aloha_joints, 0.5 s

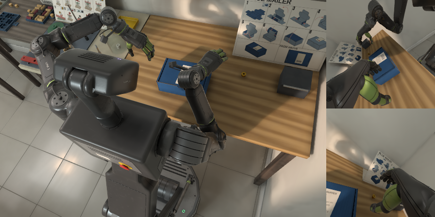R joints 24 10 -27 136 155 102 -149, 475 -175 1070, 46 -15 -87, 83 -26 49, 76, tips 15 1 124, 21 92 125, 4 93 125, -12 92 122, -28 94 108. L joints 92 55 -84 105 116 -68 -41, 432 154 1077, 0 0 -100, -4 100 0, 76, tips 15 -1 124, 21 -92 125, 4 -92 125, -13 -93 122, -27 -91 108. Torso joints 471. Base. Camera -160 -318 1866, 40 29 -87, 37 -92 -14
[1.599, 0.959, -1.464, 1.828, 2.027, -1.186, -0.715, 0.79, 0.015, -0.001, 0.124, 0.021, -0.092, 0.125, 0.004, -0.092, 0.125, -0.013, -0.093, 0.122, -0.027, -0.091, 0.108, 0.425, 0.178, -0.472, 2.369, 2.706, 1.773, -2.598, 0.79, 0.015, 0.001, 0.124, 0.021, 0.092, 0.125, 0.004, 0.093, 0.125, -0.012, 0.092, 0.122, -0.028, 0.094, 0.108, 0.471, 0.000, 0.000, 0.000]

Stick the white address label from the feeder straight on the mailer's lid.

done
